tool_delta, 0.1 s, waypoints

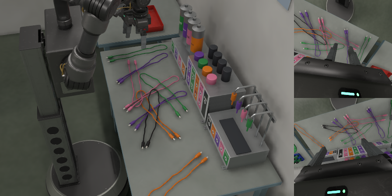R -34 914 1307, 0 100 0, -22 0 97, 110. L -116 1057 1558, -15 99 -7, -39 0 92, 34. Base. Camera 1420, 0 70 71, 100 1 0

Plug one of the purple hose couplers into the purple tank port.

R500500499 L494510562502509490500 B500500500
